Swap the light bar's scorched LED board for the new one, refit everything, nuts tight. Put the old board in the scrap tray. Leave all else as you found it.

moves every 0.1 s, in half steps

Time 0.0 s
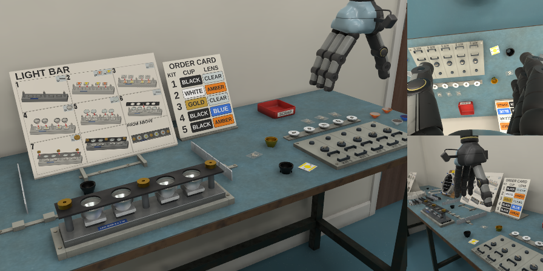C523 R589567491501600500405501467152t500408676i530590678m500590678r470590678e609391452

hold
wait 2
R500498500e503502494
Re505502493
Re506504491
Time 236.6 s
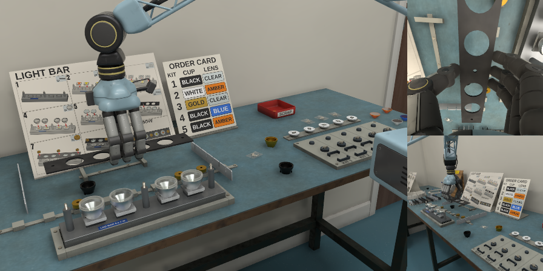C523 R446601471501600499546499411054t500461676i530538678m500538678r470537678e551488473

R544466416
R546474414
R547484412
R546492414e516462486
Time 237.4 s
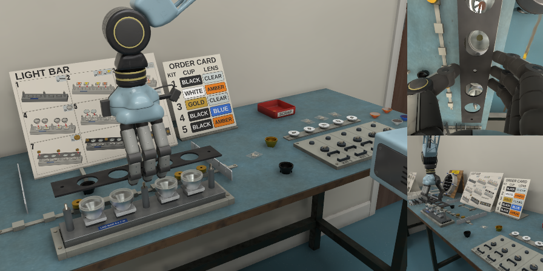C523 R462598439501600499546499411054t500461676i530538678m500538678r470537678e557469465

R510526486
R503522496
R500512500
hold
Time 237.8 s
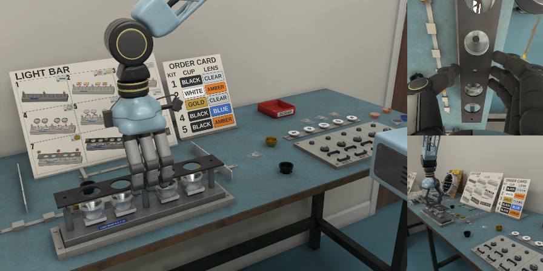C523 R463603438501600498546498411054t500461676i530538678m500538678r470537678e556471465

hold
hold
R500502500
R500508500500498500500
R500510500
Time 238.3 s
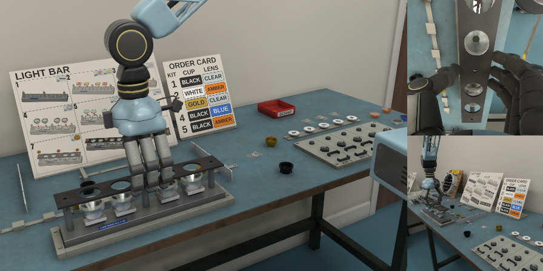C523 R463603438501600498547498412054t500461676i530538678m500538678r470537678e555472465

R500506500
R500504498
R500504498
hold
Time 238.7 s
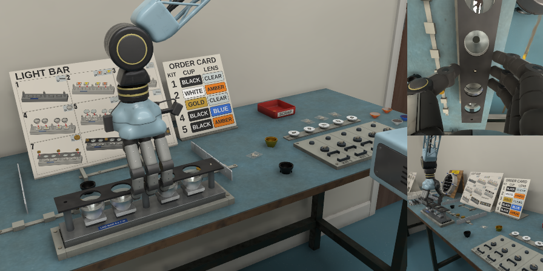C523 R463605438501600498547498412054t500461676i530538678m500538678r470537678e555472465

hold
hold
R500504500
R500510500
R502512500
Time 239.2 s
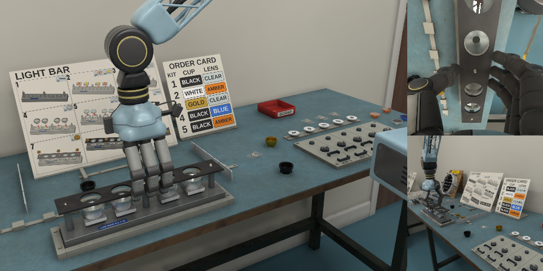C523 R463606438501600498547498412054t500461676i530538678m500538678r470537678e554473466

R502508500
hold
R500500500
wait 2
Rt500504500i500497500m500498500r500498500
Rt500499500i500499500m500499500r500499500
Ri500501500m500501500r500501500
Ri500501500
Rt500499500i500502500m500502500r500502500
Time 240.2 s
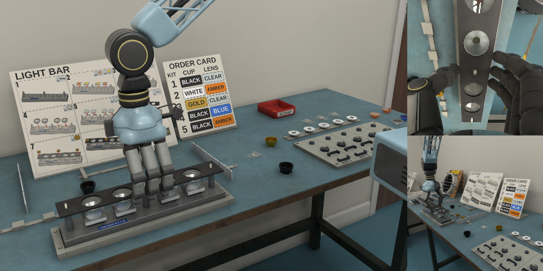C523 R463607438501600498547498412057t500459676i530539678m500539678r470539678e554473466

Ri500502500m500502500
Rt500495500i500505500m500505500r500505500
Rt500493500i500506500m500506500r500506500
Rt500494500
hold
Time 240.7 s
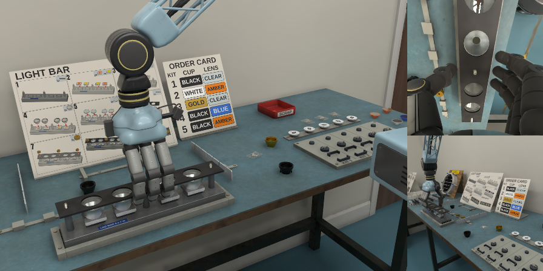C523 R463607438501600498547498412069t500453676i530545678m500545678r470545678e554474466

hold
Rr500501500
R500484500
R502456502500502500500
R508442513500512500500
